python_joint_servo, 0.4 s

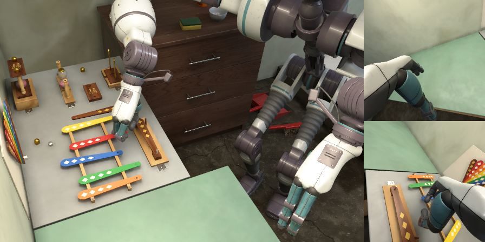R joints -26 115 53 119 65 -50 50, 723 -299 52, 1 -5 -100, 97 23 0, 10, tips 24 36 133, 26 80 135, 9 54 93. L joints 110 52 -47 109 62 -97 43, 772 273 250, 0 0 -100, -100 0 0, 119, tips 22 14 152, 30 -130 154, 6 -130 154. Torso joints 288. Base. Camera 1324 327 920, -60 -41 -68, -60 80 5
right.servo_j([-0.452, 2.001, 0.933, 2.075, 1.128, -0.870, 0.866])
right.gripper.move(0.010)
right.move_thumb(0.024, 0.036, 0.133)
right.move_index(0.026, 0.080, 0.135)
right.move_middle(0.009, 0.054, 0.093)
left.servo_j([1.927, 0.911, -0.815, 1.906, 1.077, -1.696, 0.757])
left.gripper.move(0.119)
left.move_thumb(0.022, 0.014, 0.152)
left.move_index(0.030, -0.130, 0.154)
left.move_middle(0.006, -0.130, 0.154)
torso.move(0.288)
base.move(0.000, 0.000, 0.000)

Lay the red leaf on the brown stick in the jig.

right.servo_j([-0.449, 1.972, 0.907, 1.878, 1.671, -0.686, -0.003])
left.servo_j([1.927, 0.910, -0.815, 1.905, 1.077, -1.697, 0.757])
